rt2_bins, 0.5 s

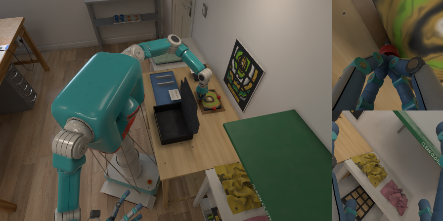R 337 -415 386, 57 82 -9, 82 -58 -5, 126, tips 0 -73 123, 72 0 123, 0 72 123, -72 0 123. L 429 439 50, 1 -1 -100, 66 75 0, 0, tips 0 5 123, 5 0 123, 0 -5 122, -6 0 122. Base. Camera 453 -502 1058, -18 59 -78, 96 29 0

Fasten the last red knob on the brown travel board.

0 128 128 128 128 128 128 0 128 128 128 128 128 128 128 128 128 128 128 128 127 128 127 128 128 128 255 128 125 125 124 128 119 128 133 119 134 128 119 128 128 128
